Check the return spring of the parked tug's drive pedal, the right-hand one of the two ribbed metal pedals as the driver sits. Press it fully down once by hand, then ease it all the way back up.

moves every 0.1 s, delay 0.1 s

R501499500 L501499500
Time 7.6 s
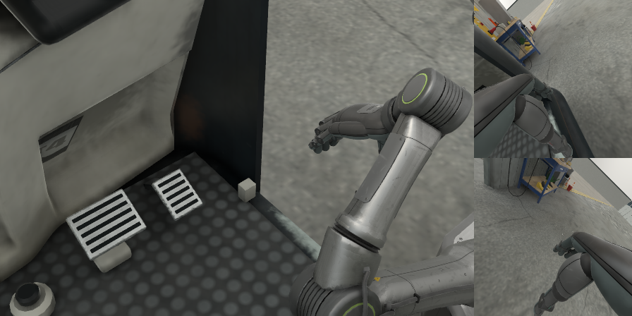C545 R580637547500600500438500578114t518487647i525624648m505625649r485625645l467623622e652646517 L556670422500600500562500421114t518513647i525376648m505376649r485375645l467377622e537673350

Lt508496502i500496499m500499500
Lt544469501i502482492m500489498r500495499l500499500
Lt568433484i504466480m500473495r498486495l497495497
Lt559404460i506460471m500459486r496465482l492489492
Lt512398444i505472476m501457476r495465480l488481484
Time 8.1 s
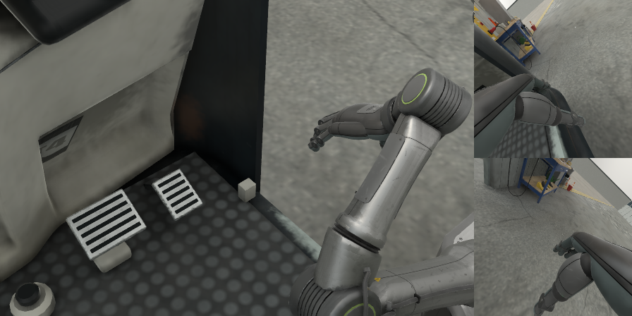C545 R580637548500600500438500578114t518487647i525624648m505625649r485625645l467623622e652646517 L556670422500600500562500421086t588450633i529345632m505347644r483358639l464373620e537673350

Lt479427456i503485486m501477484r496472479l489482482
Lt477465478m500488489r498489491l493489489
Lt488490495i499499499l497494494
Lt498509507i491530523m499525516r500514511l499498498
Lt493525514i488569535m499590519r503564524l503527516
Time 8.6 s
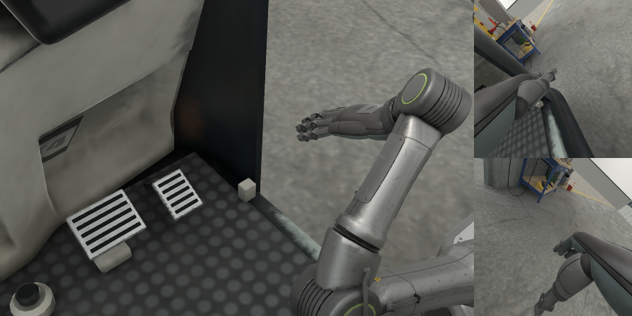C545 R580637548500600500438500578114t518487647i525624648m505625649r485625645l467623622e652646517 L556670422500600500562500421031t570381593i529338625m505326630r479334623l453357606e537673350

Lt480542513i491597526m502620478r507609495l513576512
Lt465551501i497576508m503589448r508600449l518592475
Lt466543495m503537452r505553438l514562448
Lt478525493m501506481l509520456
Lt489512495i500504499r501501489
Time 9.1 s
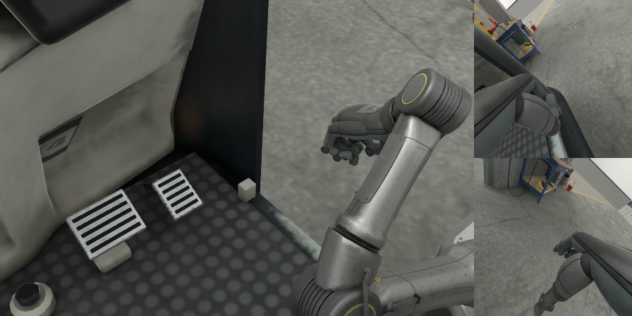C545 R580637548500600500438500578114t518487647i525624648m505625649r485625645l467623622e652646517 L556670422500600500562500421000t530443601i519436650m507448595r488452582l473454576e537673350

Lt496503496i500504499m500500494r500500496l501500495
R502498499 L501497500i501504499r500500498e499499501
R502493499e499495500 L501492500t498501498i501504499e499495501
R502487500e499488500 L501486500e500488500
R502479500e499480499 L502479500t499501499e500481500
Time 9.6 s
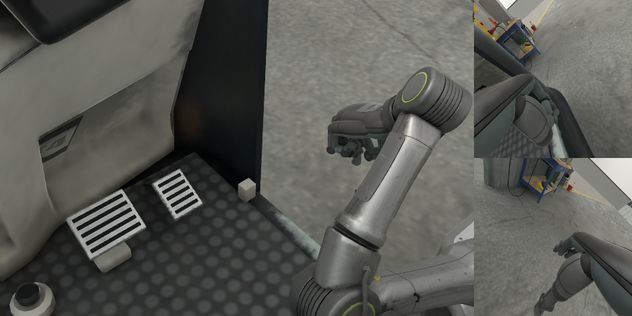C545 R580635547500600500438500578114t518487647i525624648m505625649r485625645l467623622e652644517 L556668422500600500562500421000t525447596i521442649m507448589r488452579l474454571e537671351

R502472500e501472497 L502472500e498477504
R501466500e502464493 L502466500e498474504
R501466500e502464494 L501465500e499472503
R501467499e501466496 L501466500e500471500
R501470499e499471499 L501469501e500472499
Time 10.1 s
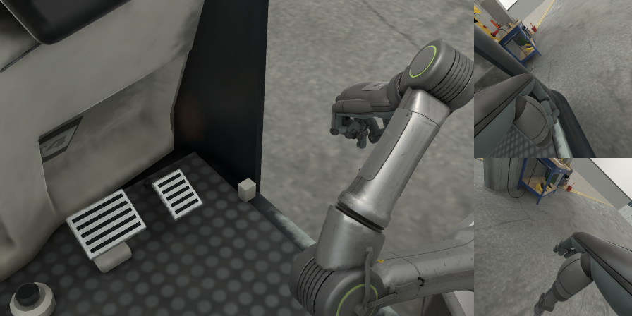C545 R580623547500600500438500578114t518487647i525624648m505625649r485625645l467623622e653631515 L557656422500600501562500421000t525447596i521443648m507448589r488452579l474454571e536660352

R501469500e500470499 L501469501e500472499
R502470500e500471499 L501469501e500472499
R502470500e499472500 L501469500e500472498
R502470500e500471500 L502469500e500472498
R501470500e500470499 L502469500e500472498
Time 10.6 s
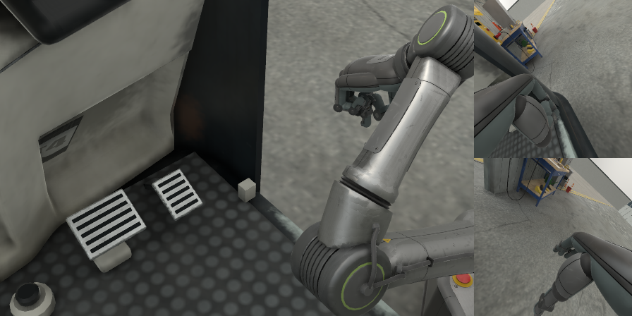C545 R580610548500600500438500578114t518487647i525624648m505625649r485625645l467623622e653619516 L556643422500600501562500421000t525447596i521443648m507448589r488452579l474454571e536648352

R502469499e500469498 L502469500e500472499
R502468499e500469498 L501468500e500472499
R502470499e499471499 L501469501e500472499
R502471500e499472500 L501469501e500472499
R502473500e498476502 L502472500e500473499
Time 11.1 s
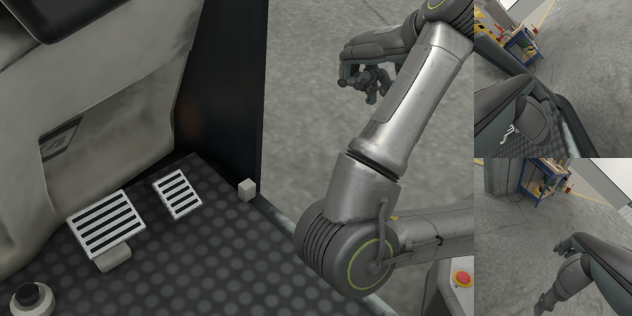C545 R580598547500600500438500578114t518487647i525624648m505625649r485625645l467623622e653606516 L556631422500600501562500421000t525447596i521443648m507448589r488452579l474454571e536635352

R502478500e497482505 L502477500e502474493
R502485499e497488504 L502484500e502482493
R501492499
hold
hold
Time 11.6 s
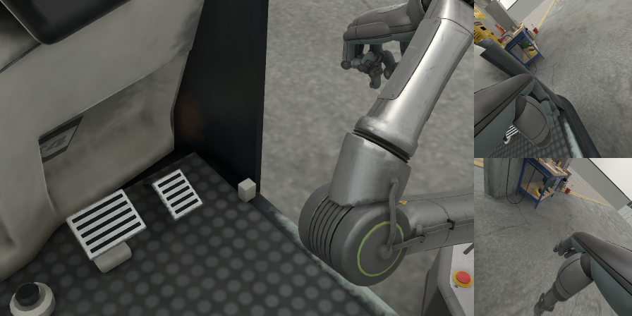C545 R580592548500600500438500578114t518487647i525624648m505625649r485625645l467623622e652602517 L556625422500600500562500421000t525447596i521443648m507448589r488452579l474454571e537628350

hold
hold
hold
R502499500 L491504502500498500500
L480511505501495500500
L465520506499491499500
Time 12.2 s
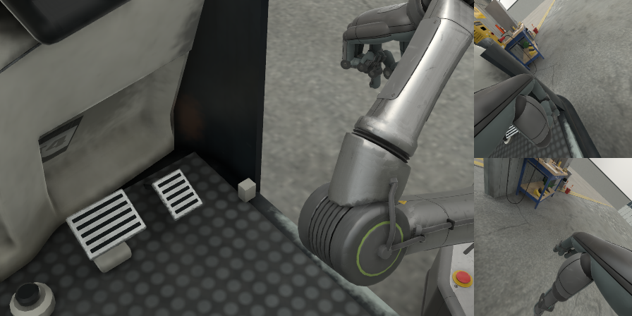C545 R580592548500600500438500578114t518487647i525624648m505625649r485625645l467623622e652601517 L555626422500600500563500422000t525447596i521443648m507448589r488452579l474454571e538628347

L455526505498487499500
L447530503496484499500
L443532500495482500500
L441533497495482500500
L440534494495481501500
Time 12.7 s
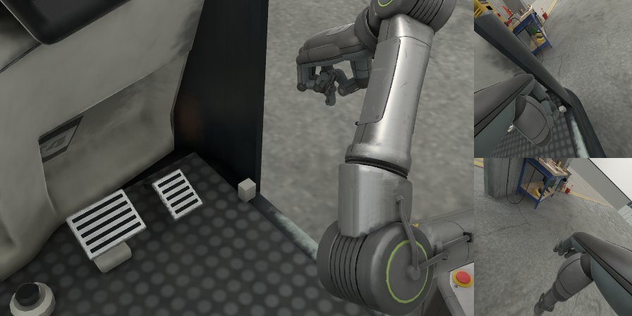C545 R580592548500600500438500578114t518487647i525624648m505625649r485625645l467623622e652601517 L535637423504600496576494436000t525447596i521443648m507448589r488452579l474454571e542631339

L439534491495481501500
L440534490496481502500
L440534488497481502500
L440534486498482502500
L440534484500482503500
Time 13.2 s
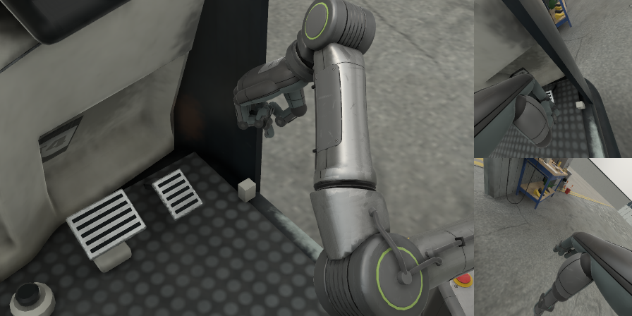C545 R580592547500600500438500578114t518487647i525624648m505625649r485625645l467623622e652601517 L513651419506599491589491456000t525447596i521443648m507448589r488452579l474454571e541636338

L441534484501481503500
L442532486503480504500
L443530489505479505500
L449528496506479508500
L459525504506480511500
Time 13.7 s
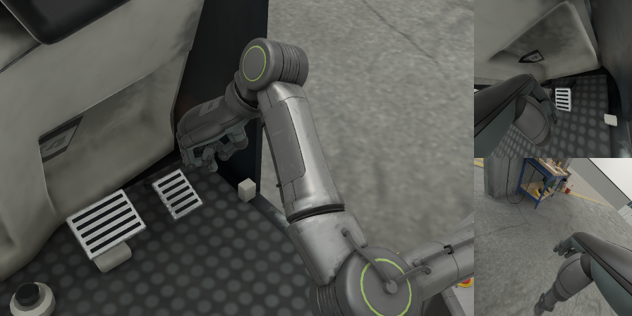C545 R580592548500600500438500578114t518487647i525624648m505625649r485625645l467623622e652601517 L486666412505600496599495485000t525447596i521443648m507448589r488452579l474454571e538647338

L473519510504483512500
L484514512502487512500
L493508510500491509500
L498504506500495506500
hold
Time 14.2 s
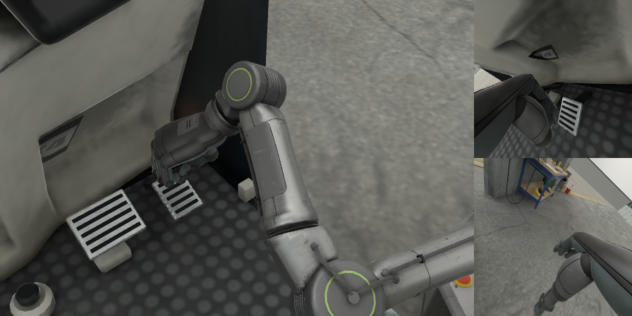C545 R580592548500600500438500578114t518487647i525624648m505625649r485625645l467623622e652601517 L475673416491600500599509505000t525447596i521443648m507448589r488452579l474454571e534661346

hold
hold
hold
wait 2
L502497499
hold
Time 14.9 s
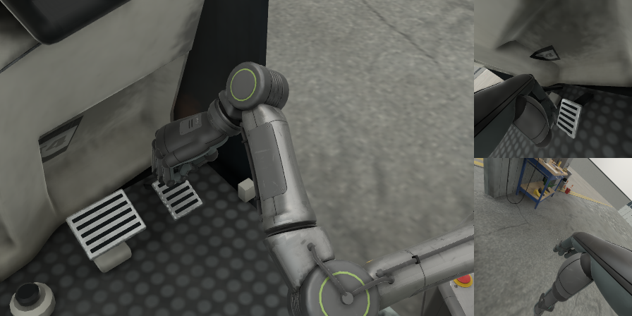C545 R580592548500600500438500578114t518487647i525624648m505625649r485625645l467623622e652601517 L475674416490599499599510506000t525447596i521443648m507448589r488452579l474454571e534661346

hold
hold
hold
L503507500
L505516500
L505523499
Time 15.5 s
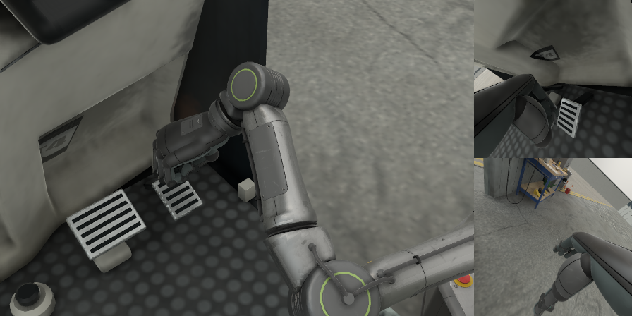C545 R580592548500600500438500578114t518487647i525624648m505625649r485625645l467623622e652601517 L476674416490599499599510506000t525447596i521443648m507448589r488452579l474454571e534661345

L505525499
L504522499
L503520498
L504518497
L504518495
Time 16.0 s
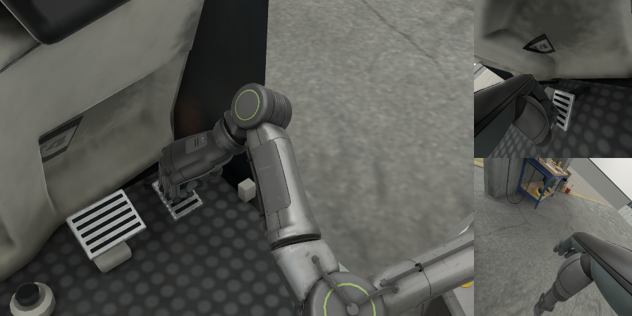C545 R580592547500600500438500578114t518487647i525624648m505625649r485625645l467623622e652601517 L477685416489599499599511506000t525447596i521443648m507448589r488452579l474454571e536664341

L505519494
L505521494
L505521494
L505522495
L504521495
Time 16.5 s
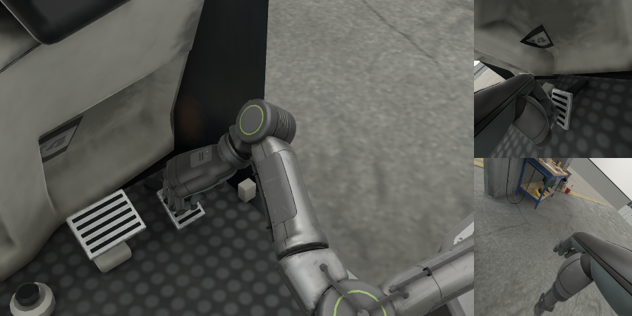C545 R580592548500600500438500578114t518487647i525624648m505625649r485625645l467623622e652601517 L478691414488599500599512506000t525447596i521443648m507448589r488452579l474454571e539662336

L504521495i499500500
L504520496
L504519496
hold
hold
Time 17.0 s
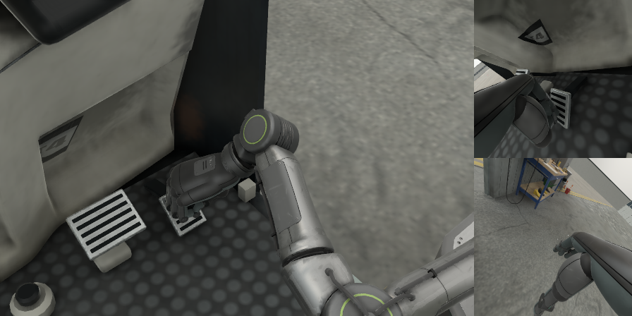C545 R581592548500600500438500578114t518487647i525624648m505625649r485625645l467623622e652601517 L479694413487599500599513506000t525447596i520442648m507448589r488452579l474454571e540662334

hold
R500500500 L501514497
L501511498
L501508498
L501505499i500501500
L501502499
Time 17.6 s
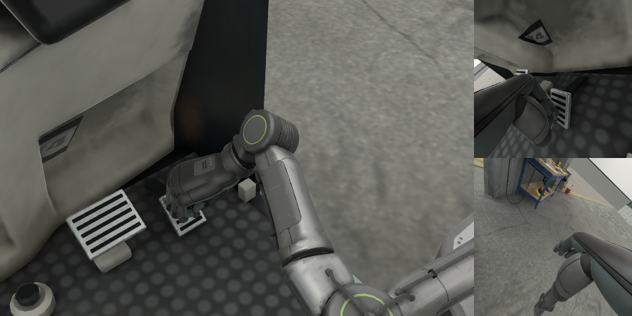C545 R580592548500600500438500578114t518487647i525624648m505625649r485625645l467623622e652601517 L479694413488599500599512506000t525447596i520443648m507448589r488452579l474454571e539662334

R501499499 L500500500
L501499500
L500499500
L500498500
L500498500
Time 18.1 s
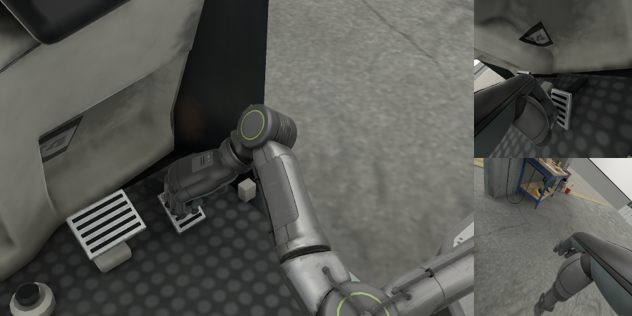C545 R580592547500600500438500578114t518487647i525624648m505625649r485625645l467623622e652601517 L478691414488599500599512506000t525447596i520443648m507448589r488452579l474454571e539662336

L500497501
L500497501
L500496501
L500496501
L500496501
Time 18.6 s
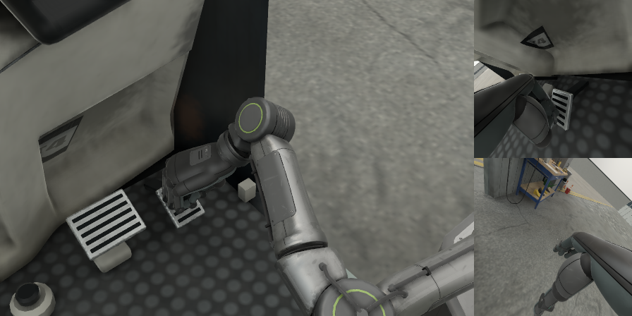C545 R580592547500600500438500578114t518487647i525624648m505625649r485625645l467623622e652601517 L478688414489599500599511506000t525447596i520443648m507448589r488452579l474454571e537663338

L500495501
L500495502
L499495502
L499494502
L499494502
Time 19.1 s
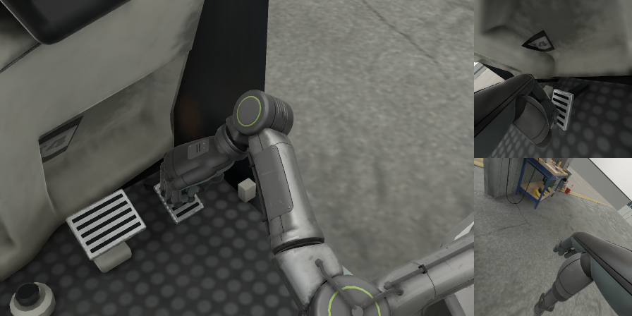C545 R580592547500600500438500578114t518487647i525624648m505625649r485625645l467623622e652601517 L477686415489599500599511506000t525447596i520443648m507448589r488452579l474454571e536664340

L500493501
L500490501
L501483500
L502474498
L503466495500503497500
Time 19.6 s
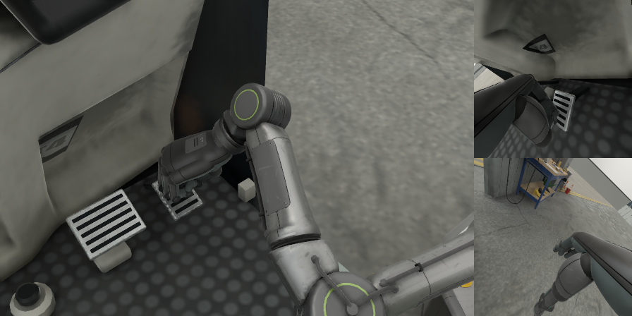C545 R580592547500600500438500578114t518487647i525624648m505625649r485625645l467623622e652601517 L477682416490599499599510506000t525447596i521444648m507448589r488452579l474454571e535662342

L505462491499506493500
L511465488498511490500i500499500
L519471488497514489500
L530475491496516491500
L539476496495517493500
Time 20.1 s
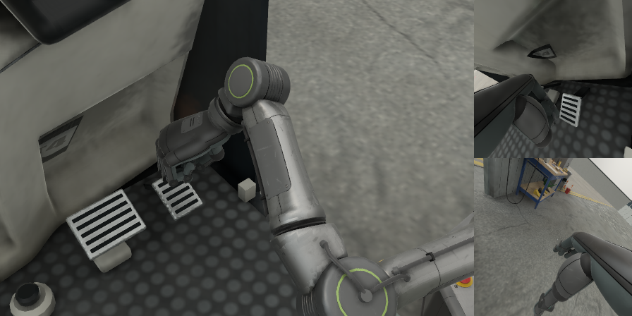C545 R580592547500600500438500578114t518487647i525624648m505625649r485625645l467623622e652601517 L481669412500600498600499494000t525447596i521443648m507448589r488452579l474454571e538648338

L547474503495518496500
L551472508495517497500
L552470511497516498500
L553469513499516498500
L553468512500515498500
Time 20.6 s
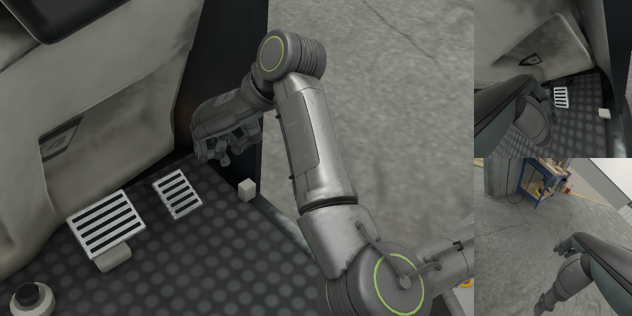C545 R580592548500600500438500578114t518487647i525624648m505625649r485625645l467623622e652601517 L500658415504599491595493470000t525447596i521443648m507448589r488452579l474454571e542636336

L552468511501515498500
L544473510501513499500
L535479507502510499500
L522487504501506499500
L511493502501503499500
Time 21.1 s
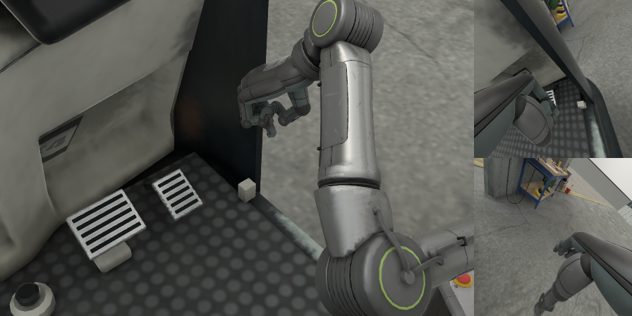C545 R580592548500600500438500578114t518487647i525624648m505625649r485625645l467623622e652601517 L518647419503600491588493453000t525447596i521443648m507448589r488452579l474454571e542634338

hold
hold
hold
Li500502500
Lt500500508i499492502m500500504r500500501
Lt498508532i499475505m499498523r500502515l501502506
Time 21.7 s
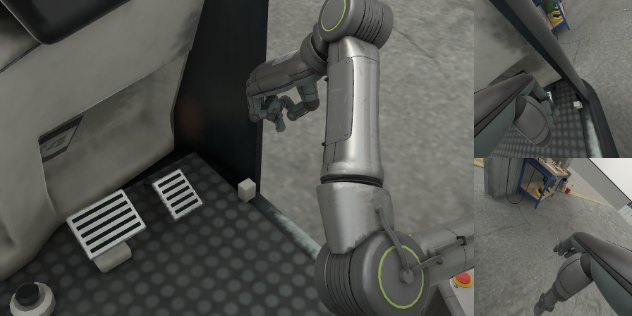C545 R580592547500600500438500578114t518487647i525624648m505625649r485625645l467623622e652601517 L520646420504600492587492451000t525447596i520443648m507448589r488452579l474454571e541634338

Lt495534550i500449504m498473549r498488545l500500531
Lt493561541i502450500m498437553r497455562l496471555
Lt495553520i504464497m499440534r497426547l492429545
Lt498533501i504483497r499436519l493427518
Lt500512497i503490497m500482499l498457497
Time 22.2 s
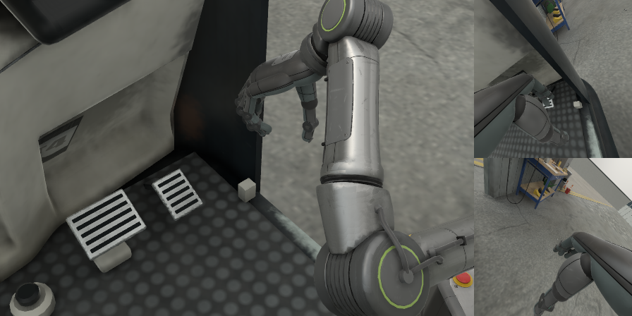C545 R580592547500600500438500578114t518487647i525624648m505625649r485625645l467623622e652601517 L520646420504600492587492451101t518505649i522383650m505389650r485397647l468407631e541634338

Li502494498m500489499r500488498l501486495
Ll501495497
Lr500498500l500495498
hold
hold
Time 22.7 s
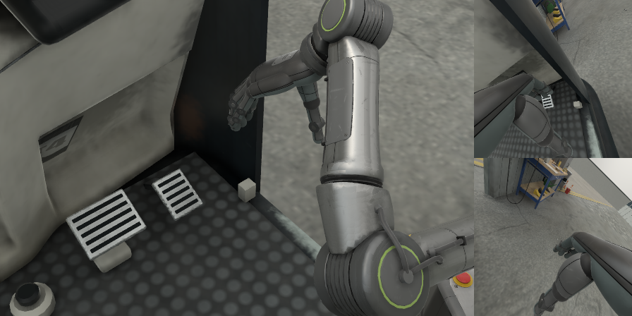C545 R580592547500600500438500578114t518487647i525624648m505625649r485625645l467623622e652601517 L520646420504600492587492451114t518513647i525376648m505376649r485375645l467379623e541634338

hold
Ll500501501
hold
Ll500500501
hold
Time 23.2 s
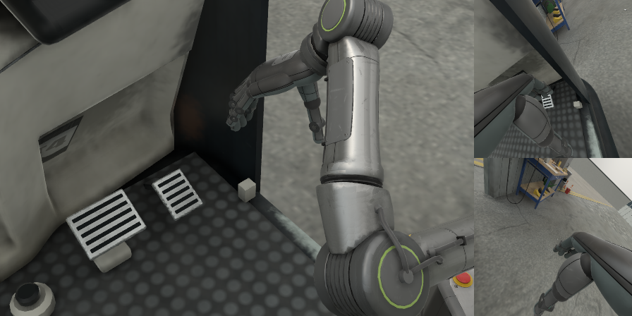C545 R580592547500600500438500578114t518487647i525624648m505625649r485625645l467623622e652601517 L520646420504600492587492451114t518513647i525376648m505376649r485375645l467378623e541634338

hold
hold
hold
hold
hold
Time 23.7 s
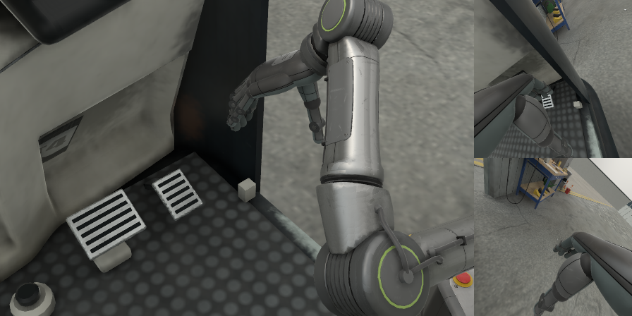C545 R580592547500600500438500578114t518487647i525624648m505625649r485625645l467623622e652601517 L520646420504600492587492451114t518513647i525376648m505376649r485375645l467378623e541634338

hold
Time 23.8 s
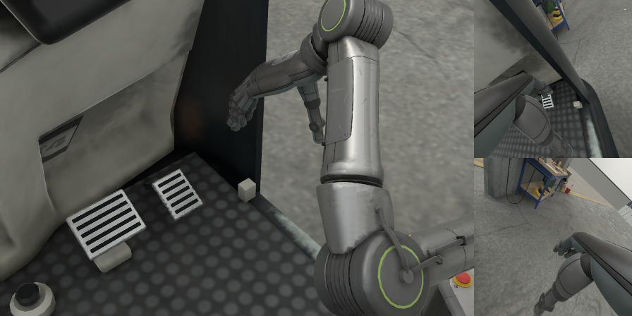C545 R580592547500600500438500578114t518487647i525624648m505625649r485625645l467623622e652601517 L520646420504600492587492451114t518513647i525376648m505376649r485375645l467378623e541634338

hold
hold
hold
hold
hold
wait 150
done
